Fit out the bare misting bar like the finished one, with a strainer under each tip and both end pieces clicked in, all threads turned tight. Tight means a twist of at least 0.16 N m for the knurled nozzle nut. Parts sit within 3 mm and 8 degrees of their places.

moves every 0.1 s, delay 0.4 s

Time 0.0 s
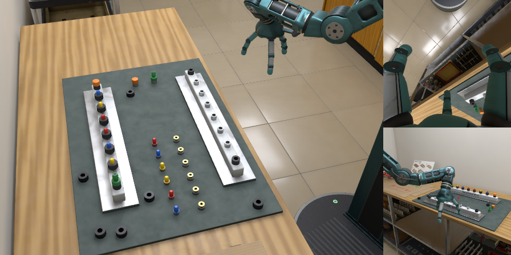C541 R570703573500600500415500447148t500416653i573542653m427542653e611648529

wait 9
R499500498500499500500
R495500490500494500500t500506500i495497500m505497500
R490499479500489500500t500512500i490494500m510494500
R484499464500482500500t500511500i490494500m510494500
R480499453500476500500t500509500i491495500m509495500
R479499448500473500500t500506500i491495500m509495500
R479499447500473500500t500505500i491495500m509495500
R481499447500473500500t500505500i491495500m509495500
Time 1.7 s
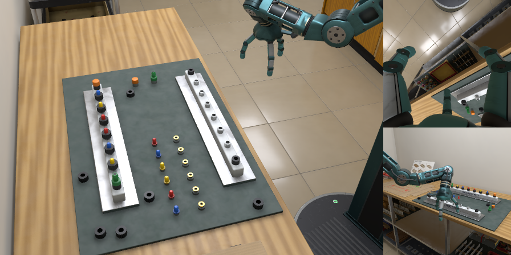C541 R568703569500600500420500440139t500422653i567539653m433539653e611650526

R483499447500473500500t500507500i491495500m509495500
R484499446499473500500t500508500i490494500m510494500
R485499446499474500500t500508500i490494500m510494500
R486498445499474501500t500508499i490494498m510494498
R488498445500475501500t500508500i490494493m510494493
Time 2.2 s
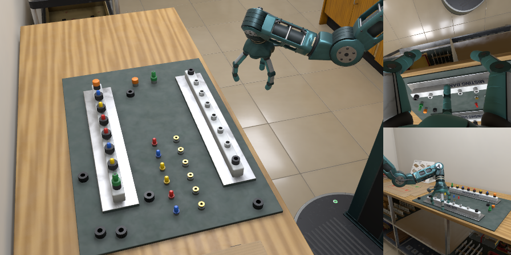C541 R556702539500600500461501408106t500435653i552530653m448530653e612655510

R490498445500475500500t500508500i490494488m510494488
R492498444499475500500t500510499i489494486m511494486
R493498444499476500500t500512493i490494490m510494490
R495498444499477500500t500512489i491495495m509495495
R497498444499477500500t500512486i492495499m508495499
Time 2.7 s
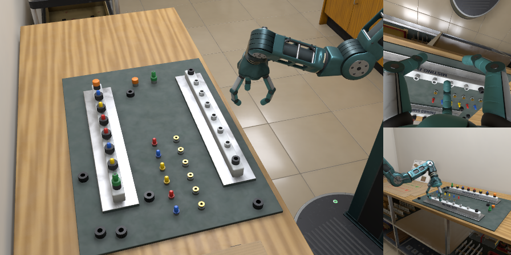C541 R549701510500600501508501400073t500448653i535520648m465520648e614657497

R499498444500477500500t500511491i495497500m505497500
R501498444500478501500t500509495i496498500m504498500
R502497444499478501500t500507499
R504497444499478500500t500505499
R506498445499479500500t500504500
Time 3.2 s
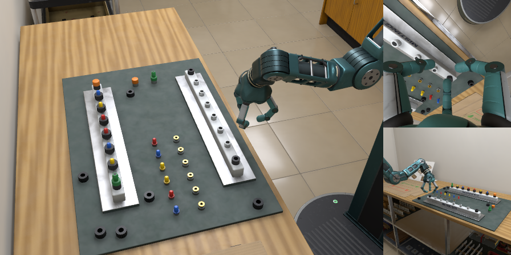C541 R546700480501600500550500414038t500467639i521512637m479512637e616657485

R509498445499480500500t500504499i498499499m502499499
R511498445500480500500t500506497i493496496m507496496
R514497446500481500500t500501499i498499499m502499499
R517498446499481500500t500500501i502501501m498501501
R519498447499482500500
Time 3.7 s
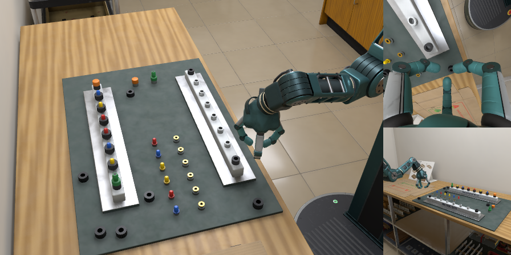C541 R548699450500600500580500440027t500477637i518511636m482511636e617655474

R521498449499482500500
R523498450499482500500
R526498452500483500500
R529498454500484500500
R531498455499484500500
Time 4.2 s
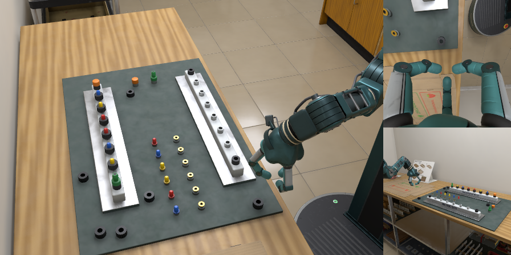C541 R557698421500600500596500472024t500479636i517510636m482510636e620651462

R534499457499484500500
R537499460500484500500
R539499463500485500500
R541499465499486499500
R544499467499486499500
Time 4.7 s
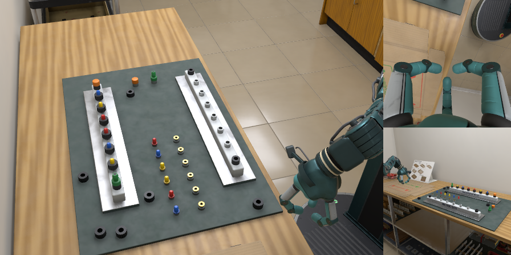C541 R570697398500600500600500500025t500479636i518510636m482510636e626647451

R546500471500486500500
R548501475500486500500
R550501478499486500500
R552501482499486500500
R553501485500487500500
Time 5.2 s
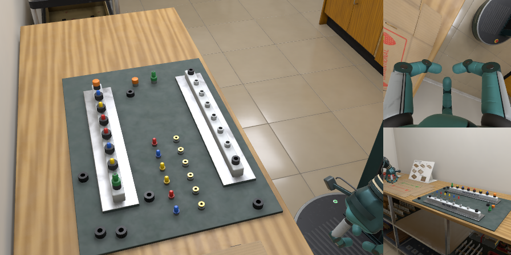C541 R594697376500600500595500530025t500479636i518510636m482510636e635645443

R554501488500487499500
R555502492500487499500
R553503496500488500500
R549502499500490500500
R537501500500492499500
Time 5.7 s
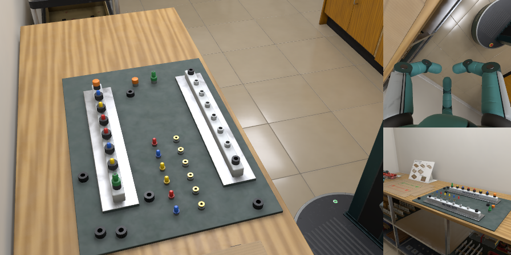C541 R622697366499600500585501553025t500479636i518510636m482510636e648646440

R524501501500495499500
R511501501
hold
hold
hold
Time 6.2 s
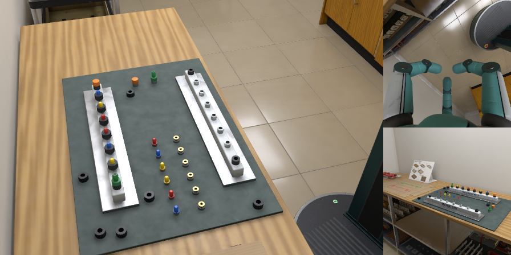C541 R645698364499600500574500567025t500479636i518510636m482510636e659649442

R500500500500499500500
B500500498
R500500500500500500500 B500500493
B500500485
B500500475
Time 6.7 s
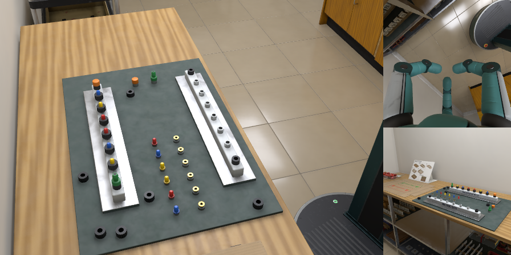C541 R648698364500600500573500569025t500479636i518510636m482510636e660650442

B500500467
R499499501 B500500460
B500500453
R499500501 B500500446
B500500440
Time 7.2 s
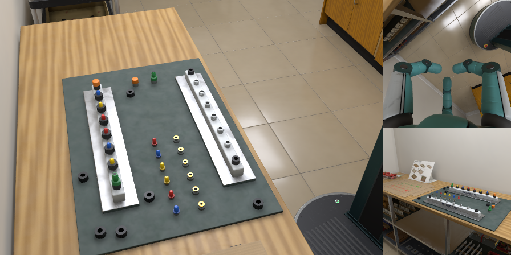C541 R640698366500600500576500565025t500479636i518510636m482510636e658650443

R499500500 B500500435
R499500500 B500500430
B500500426
B500500422
B500500419
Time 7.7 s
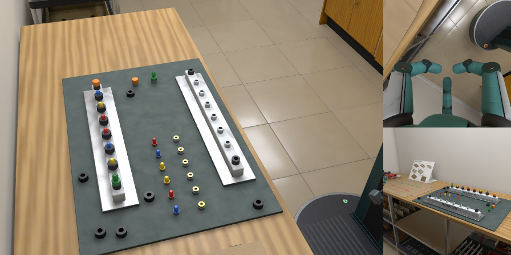C541 R613698376500600500587500549025t500479636i518510636m482510636e646650448

B500500417
R500500501 B500500416
B500500415
B500500416
B500500417
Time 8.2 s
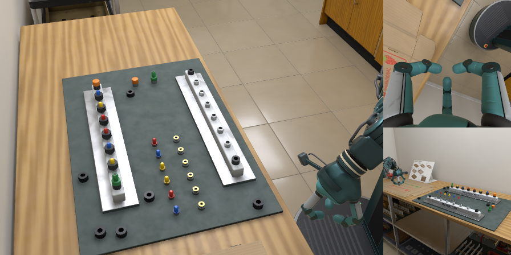C541 R578698400500600500597500523025t500479636i518510636m482510636e630650459

B500500419
B500500422
B500500426
B500500430
B500500435
